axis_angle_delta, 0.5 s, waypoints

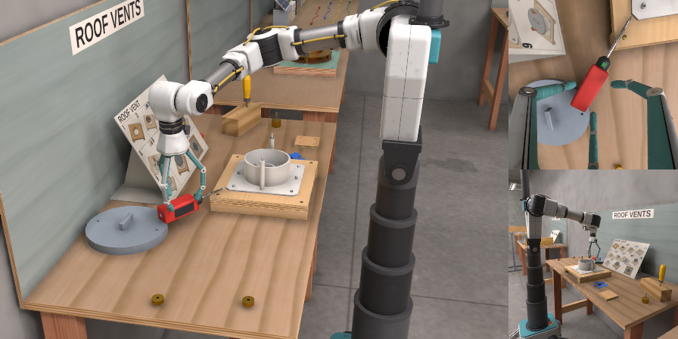R 569 73 82, -3 -4 -100, -81 58 0, 80, tips 0 -46 199, 40 23 199, -40 23 199. Base. Camera 46 1397 850, 21 -88 -43, -97 -23 0

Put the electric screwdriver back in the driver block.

position: 0.0 0.0 -3.4; rotation: 0.84 0.39 0.37 0.2; gripper: 8.0; thumb: 0.0 0.0 0.0; index: 0.0 0.0 0.0; middle: 0.0 0.0 0.0
base: 0.0 0.0 0.0
